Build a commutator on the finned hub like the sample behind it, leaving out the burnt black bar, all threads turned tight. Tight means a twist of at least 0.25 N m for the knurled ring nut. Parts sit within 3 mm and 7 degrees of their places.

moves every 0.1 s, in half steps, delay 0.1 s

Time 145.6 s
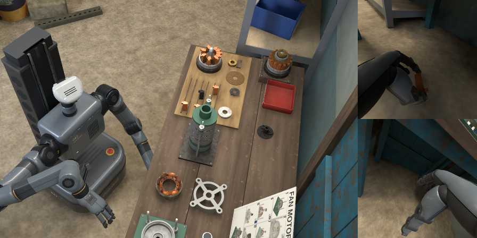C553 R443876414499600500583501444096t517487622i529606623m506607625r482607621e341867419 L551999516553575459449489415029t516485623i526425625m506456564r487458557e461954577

B480500511
B465499519
B453499526
R500498503 L500498503 B445498529
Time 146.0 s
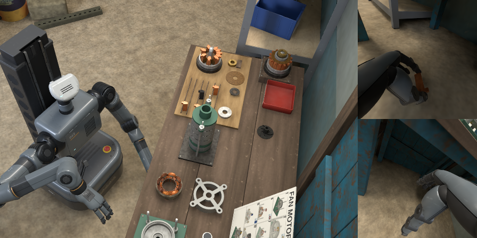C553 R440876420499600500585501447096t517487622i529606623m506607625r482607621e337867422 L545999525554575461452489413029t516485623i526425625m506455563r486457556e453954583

L500496503499500498500 B441498529
L500498503 B440498529
B444499526
B452499523
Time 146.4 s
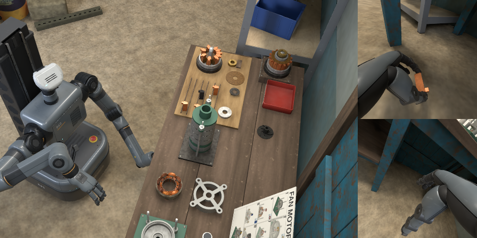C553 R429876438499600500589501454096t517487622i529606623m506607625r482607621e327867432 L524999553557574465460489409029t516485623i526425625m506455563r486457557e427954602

B463499519
R500502497 L500502497 B475499513
hold
hold
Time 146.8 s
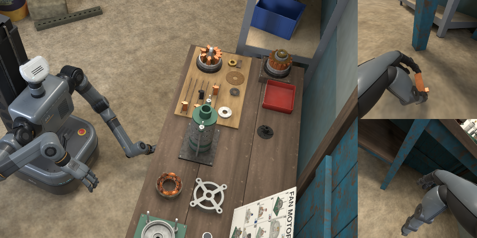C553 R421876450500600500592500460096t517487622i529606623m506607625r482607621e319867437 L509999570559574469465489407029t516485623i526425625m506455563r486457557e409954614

hold
hold
R498498501
hold
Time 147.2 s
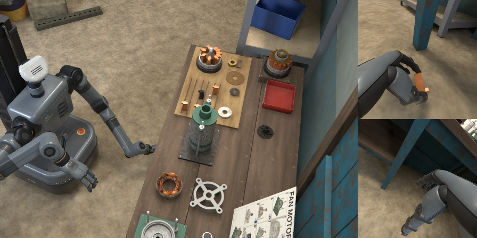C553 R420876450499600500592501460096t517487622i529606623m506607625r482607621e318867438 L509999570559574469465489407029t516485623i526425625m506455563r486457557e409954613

hold
hold
Le512494508
Le521490517
L494498502501504504500
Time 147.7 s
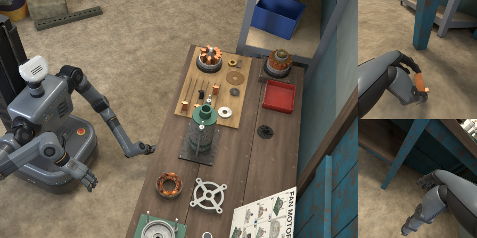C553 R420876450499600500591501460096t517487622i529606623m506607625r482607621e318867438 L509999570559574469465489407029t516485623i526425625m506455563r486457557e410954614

L477496500506514513500
L464492500512526524500
L466490499519536533500
L468492498524542537500
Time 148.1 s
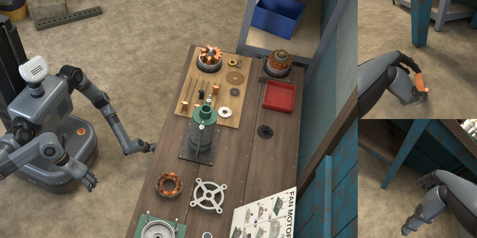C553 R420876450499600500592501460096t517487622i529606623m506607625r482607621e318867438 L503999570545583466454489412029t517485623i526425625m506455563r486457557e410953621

L468492498530544537500
L468492495533546535500
L469492494535546534500e530480509
L467494493537544530500e532480502
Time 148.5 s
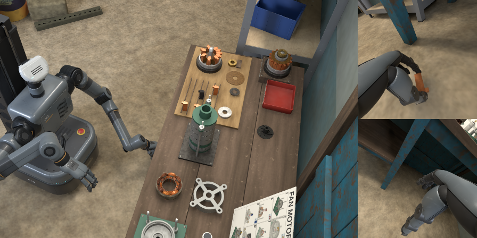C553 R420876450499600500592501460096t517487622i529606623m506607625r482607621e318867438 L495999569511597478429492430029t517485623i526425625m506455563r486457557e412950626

L467494493540544527500
L465494492542544523500
L465494492542544520500
L463496492544546516500
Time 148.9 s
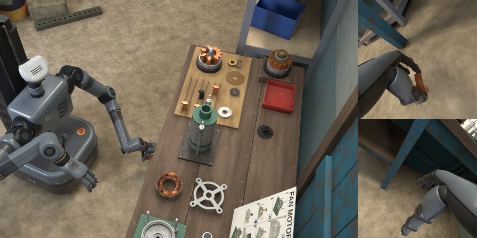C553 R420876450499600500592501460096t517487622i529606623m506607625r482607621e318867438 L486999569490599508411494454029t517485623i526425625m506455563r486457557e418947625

L463498492546546512500
L461498493546544509500
L460498491546544507500
L460500491547544501500e511498478
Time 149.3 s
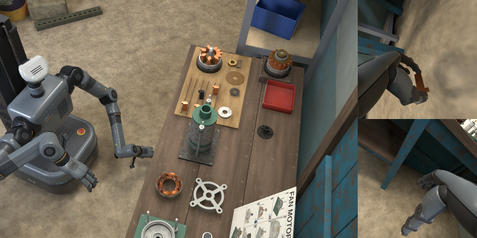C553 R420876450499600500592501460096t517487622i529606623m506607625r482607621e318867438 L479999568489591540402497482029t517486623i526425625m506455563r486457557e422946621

L460504491546544497500e510500477
L461512493545542495500e501504476
L459524494541538493500e502504470
L463532496529530492500e503500469
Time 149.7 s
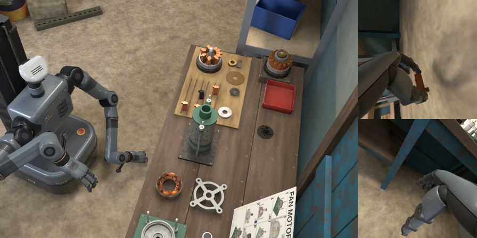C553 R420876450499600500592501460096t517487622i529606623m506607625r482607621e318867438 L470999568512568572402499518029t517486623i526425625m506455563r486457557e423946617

L479536499515516496500e502502473
L490534500e498504478
L496520501e501502489
hold
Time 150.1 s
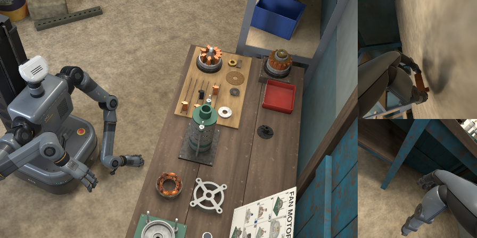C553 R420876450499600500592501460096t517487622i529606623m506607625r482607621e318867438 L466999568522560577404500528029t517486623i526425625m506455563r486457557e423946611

Lt500490499i499509499
hold
hold
hold
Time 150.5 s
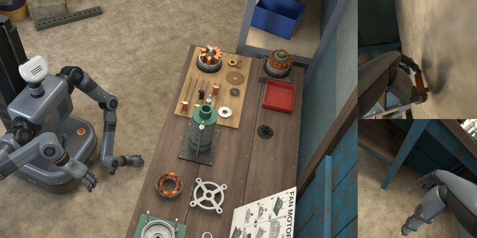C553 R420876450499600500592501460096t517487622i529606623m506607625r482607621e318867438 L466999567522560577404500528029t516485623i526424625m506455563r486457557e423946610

L500498500
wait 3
L502502499
L502504499
L500506500
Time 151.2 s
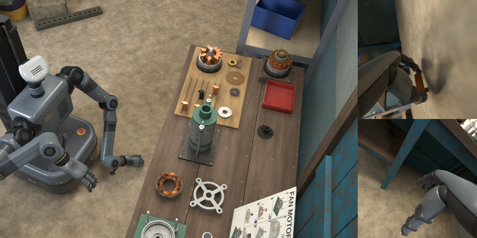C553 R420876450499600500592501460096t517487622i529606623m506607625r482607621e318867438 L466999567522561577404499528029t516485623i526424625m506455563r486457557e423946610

L500506500e504498492
L499506498e504498492
L500500500500500500500e497504503
hold
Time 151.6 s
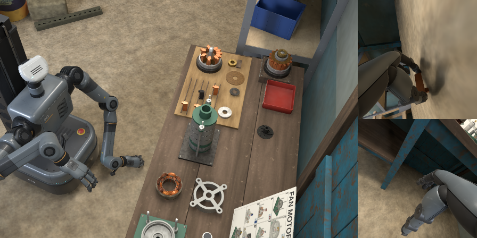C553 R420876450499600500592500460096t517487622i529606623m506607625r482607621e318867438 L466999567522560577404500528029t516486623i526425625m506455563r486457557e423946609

hold
hold
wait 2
Lt501495500i500504500
L497500500t500501500i500501500
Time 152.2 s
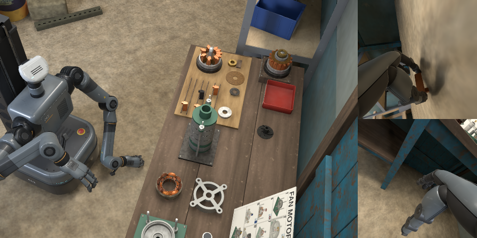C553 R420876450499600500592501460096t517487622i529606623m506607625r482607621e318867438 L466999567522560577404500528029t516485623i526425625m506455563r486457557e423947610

Li500499500
L500500500t500501500i500498500
Lt500502500i500498500
Lt500503500i500497500
